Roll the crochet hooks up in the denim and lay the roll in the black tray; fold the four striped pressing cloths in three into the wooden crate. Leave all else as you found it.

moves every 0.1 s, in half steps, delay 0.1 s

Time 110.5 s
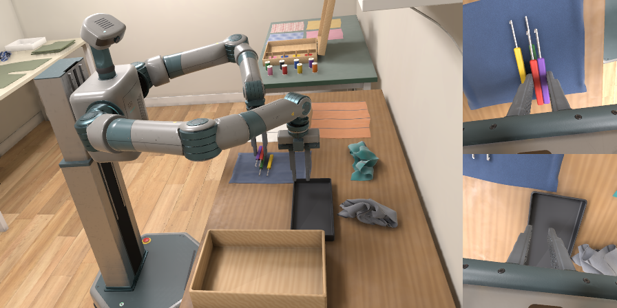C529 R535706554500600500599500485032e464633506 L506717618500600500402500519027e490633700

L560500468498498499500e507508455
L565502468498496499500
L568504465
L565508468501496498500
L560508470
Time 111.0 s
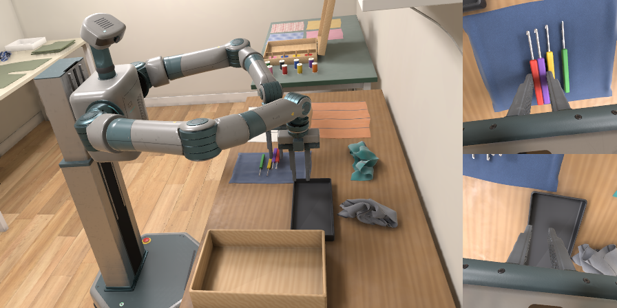C529 R535706554500600500599500485032e464633506 L521718611499600500401499517027e492636689

L546510476
L533508484499498497500
L518510493
L505512498
L500514500
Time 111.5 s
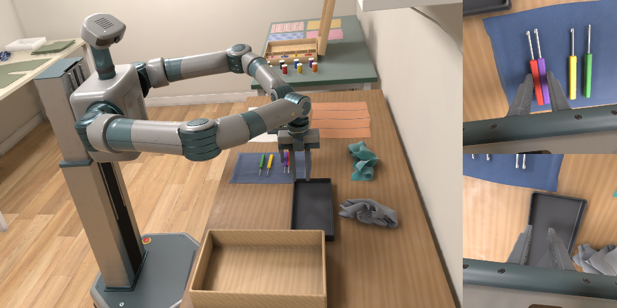C529 R535706554500600500599500485032e464633506 L528721607500600500401500515027e492639683

L497516501
L499512502
L497510501500500500510
hold
L497500501
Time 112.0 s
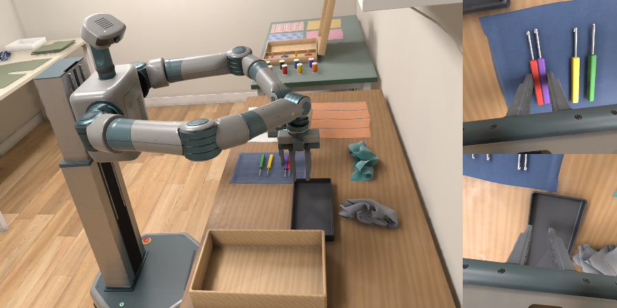C529 R535706554500600500599500485032e464633506 L528724607500600500401500516037e492641683

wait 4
L499492502
L499486502e499492497
L497476501e499488497
L497472503e499484497
L497474503
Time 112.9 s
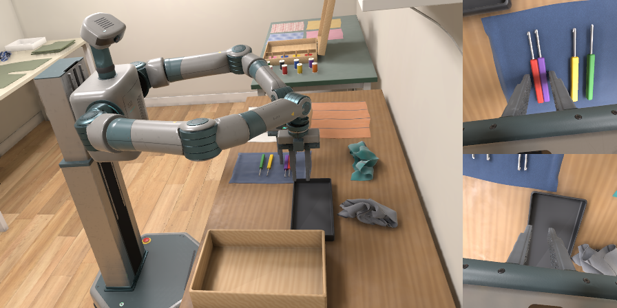C529 R535707554500600500599500485032e464633506 L528720607500600500401500516037e492638683

L497478503500500500504
L489486504
L480492506500500500506
L464496512
L450498515500502500504
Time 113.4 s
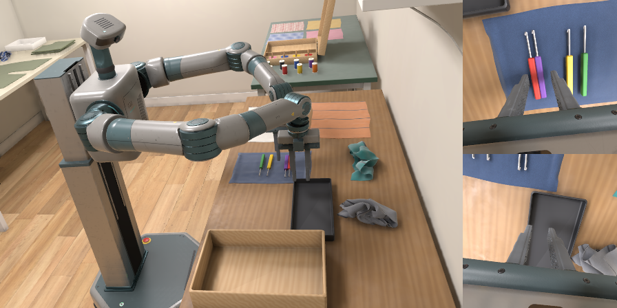C529 R535706554500600500599500485032e464633506 L525718608500600500401500515045e492636685

L437498518
L432498520500502500504e498490530
L430498519500502500500
L436498520499502502504
L447498516
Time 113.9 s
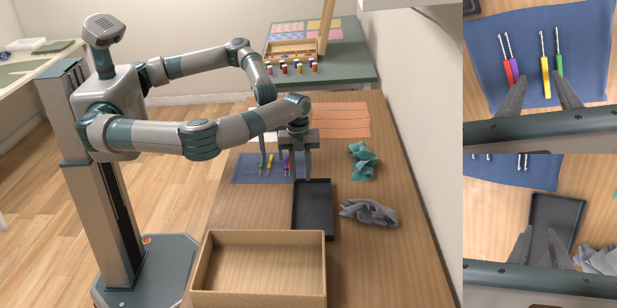C529 R535706554500600500599500485032e464633506 L511718611501600500401501517057e491634693

L464498512499502502500
L478498505
hold
hold
hold
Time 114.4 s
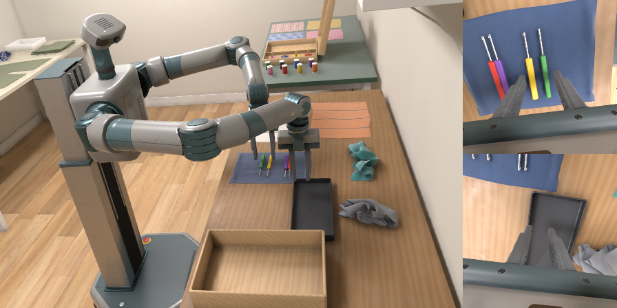C529 R535706554500600500599500485032e464633506 L507718612500600499402500518057e491634695

L499504502
L499512502
L500520500
L500524500
L501522498
L500518500500500500495
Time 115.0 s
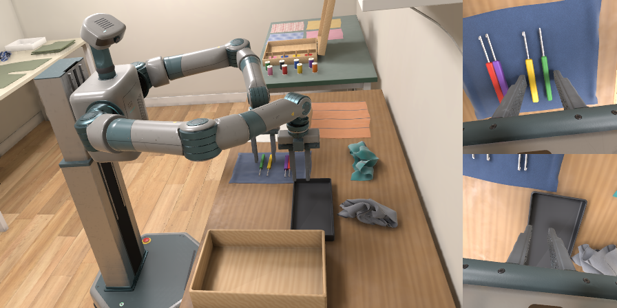C529 R535706554500600500599500485032e464633506 L507722612500600500402500518057e491636694

L501510498
L502504501
L503500499501500498494
L504498500
L504498500500500500496
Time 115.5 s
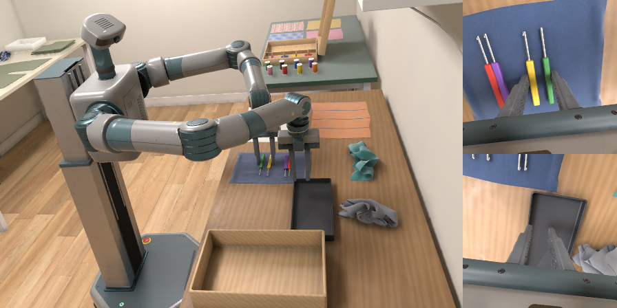C529 R535706554500600500599500485032e464633506 L508724612500600500402500518046e492637693

L504498500
L504498502500500500496
L504498502
L504498502500500500496
L503498499
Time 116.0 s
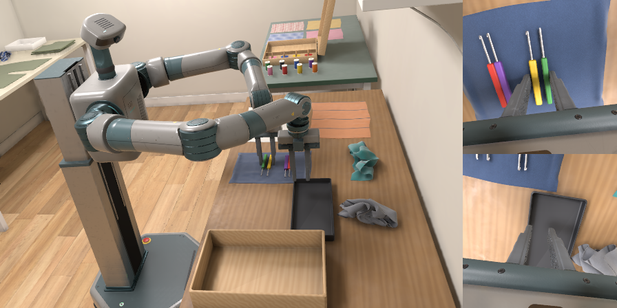C529 R535706554500600500599500485032e464633506 L509724612500600500402500518034e492638693

hold
L500498500
hold
L499498502498500499496
hold
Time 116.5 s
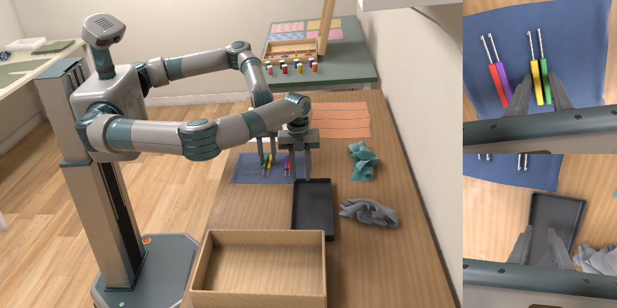C529 R535706554500600500599500485032e464633506 L510724612500600500402500518030e492638693

L499498502500500500495
hold
L499498502500500500495
hold
L497498501500500500495
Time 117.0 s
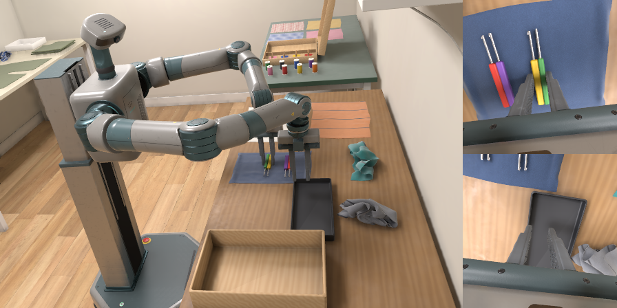C529 R535706554500600500599500485032e464633506 L510724612500600500402500518024e492638693

hold
hold
hold
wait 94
L499492502
L499486502
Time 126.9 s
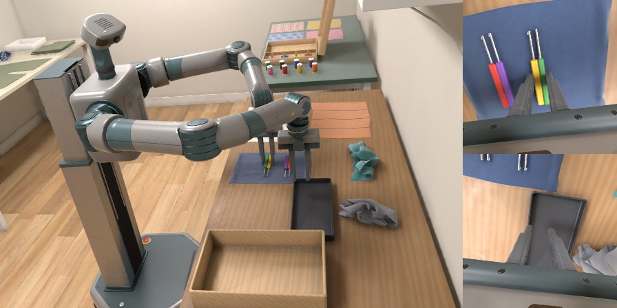C529 R535706554500600500599500485032e464633506 L510724612500600500402500518024e492638693

L502478501
L504474502e499484497
L506476501
L507480499
L512488499
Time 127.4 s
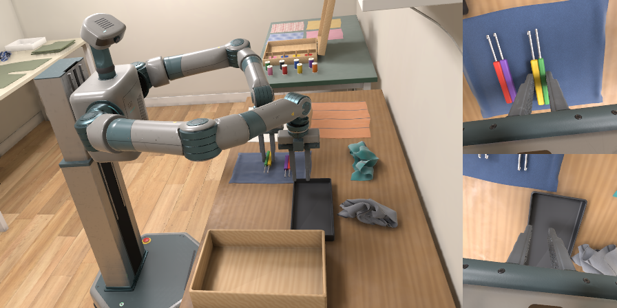C529 R535706554500600500599500485032e464633506 L511719612500600500402500518024e491635693

L519492497
L529496493
L537498490501498498500
L545500487
L550500487499498497500
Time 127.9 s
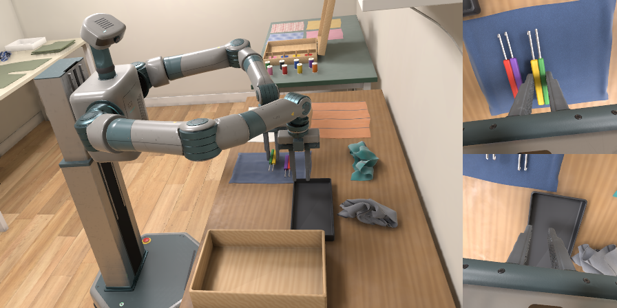C529 R535706554500600500599500485032e464633506 L517718610499600500402499517024e492635689

L550500487498498499500
L544498489498496499500
L533498490
L522498495
L512502499
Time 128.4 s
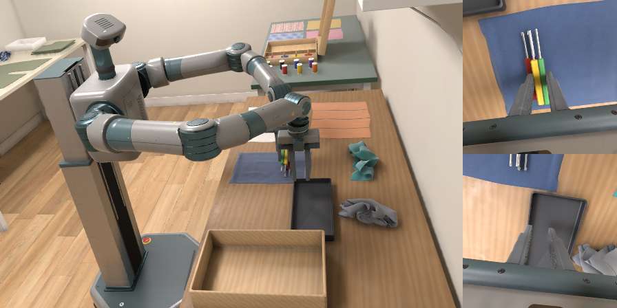C529 R535707554500600500599500485032e464633506 L527719607499600500401499515024e492638684

L504504500e500502489
L500506500
L499506502
hold
hold
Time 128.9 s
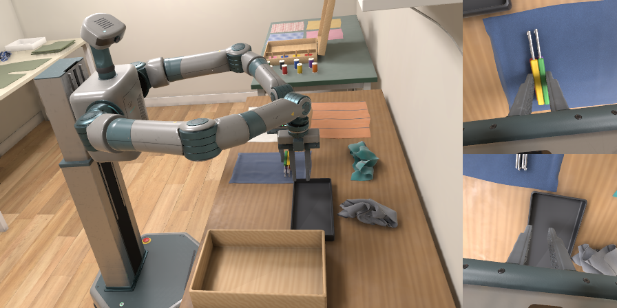C529 R535706554500600500599500485032e464633506 L528720607500600500401500515024e492638683

hold
L497498501
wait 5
L499500502500500500476
L498502504
L500502504
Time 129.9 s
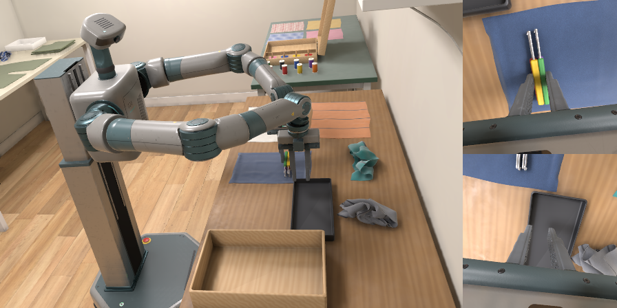C529 R535706554500600500599500485032e464633506 L528720607500600500401500515024e492638683

L500502504501500498510
hold
L499500502
hold
hold
L497492501
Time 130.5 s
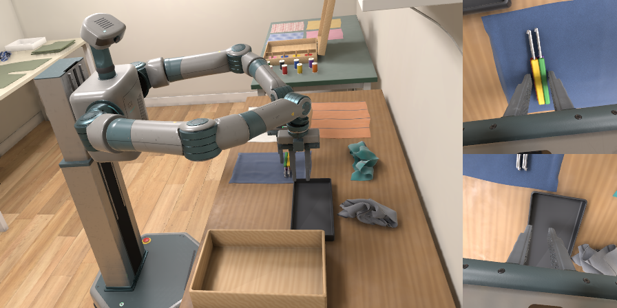C529 R535706554500600500599500485032e464633506 L529721607500600500401500515034e492638683

L497484501
L497472501
L498468504
L498468504
L499474502
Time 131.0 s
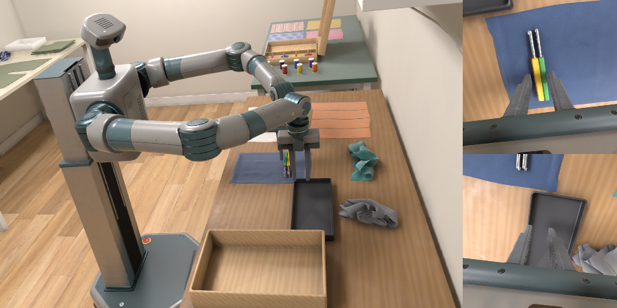C529 R535706554500600500599500485032e464633506 L529716608501600500401500515034e492636684

L497482501
hold
hold
hold
R500500511 L506500507
R504500521 L517500512
